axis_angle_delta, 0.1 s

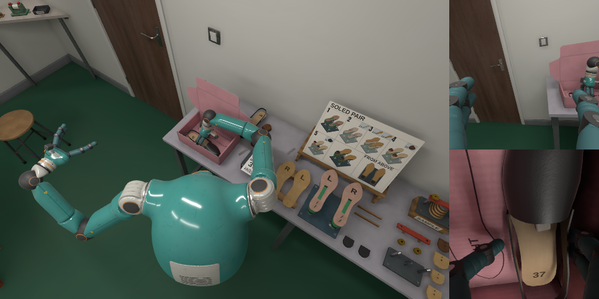R 527 54 31, 4 21 -98, -84 54 8, 78, tips 0 -35 143, 12 60 146, -12 60 146. L 271 535 396, 93 -37 -7, -38 -90 -22, 126, tips 0 75 145, 12 -74 147, -12 -74 147. Base. Camera -302 -128 1213, 54 4 -84, 5 -100 -2

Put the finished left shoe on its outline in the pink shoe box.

right position: 0.1 0.0 2.6; rotation: 0.81 -0.54 -0.23 0.1; gripper: 7.7; thumb: 0.0 0.0 0.0; index: 0.0 0.0 0.0; middle: 0.0 0.0 0.0
left position: 0.0 0.0 0.0
base: 0.0 0.0 0.0
